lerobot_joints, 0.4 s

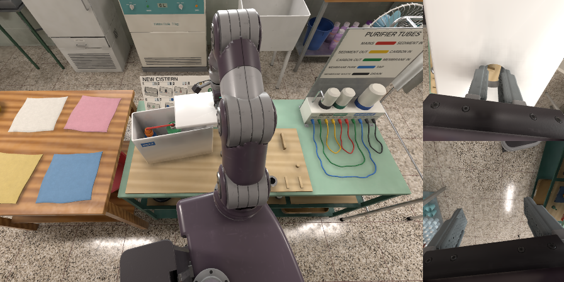R joints 27 -3 19 126 0 39 -27, 294 -306 451, 0 0 -100, 0 100 0, 94. L joints 82 28 27 90 1 36 -89, 120 595 342, 1 -1 -100, 10 99 -1, 21. Torso joints 899. Base. Head 76 60. Camera -42 70 998, 12 49 -87, 97 -24 0
{"right_j1.pos": 27.3, "right_j2.pos": -3.0, "right_j3.pos": 18.5, "right_j4.pos": 126.1, "right_j5.pos": 0.1, "right_j6.pos": 38.6, "right_j7.pos": -27.4, "right_grip.pos": 100, "left_j1.pos": 82.1, "left_j2.pos": 27.7, "left_j3.pos": 26.5, "left_j4.pos": 90.1, "left_j5.pos": 1.4, "left_j6.pos": 35.8, "left_j7.pos": -89.1, "left_grip.pos": 22, "t1.pos": 899.0, "forward.pos": 0.0, "left.pos": 0.0, "turn_left.pos": 0.0, "pan.pos": 75.9, "tilt.pos": 59.7}

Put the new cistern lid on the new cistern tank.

{"right_j1.pos": 27.6, "right_j2.pos": -2.9, "right_j3.pos": 18.6, "right_j4.pos": 126.0, "right_j5.pos": 0.1, "right_j6.pos": 38.4, "right_j7.pos": -27.7, "right_grip.pos": 100, "left_j1.pos": 96.2, "left_j2.pos": 28.9, "left_j3.pos": 25.0, "left_j4.pos": 87.6, "left_j5.pos": 0.4, "left_j6.pos": 38.6, "left_j7.pos": -100.6, "left_grip.pos": 43, "t1.pos": 899.6, "forward.pos": 0.0, "left.pos": 0.0, "turn_left.pos": 0.0, "pan.pos": 75.8, "tilt.pos": 59.7}
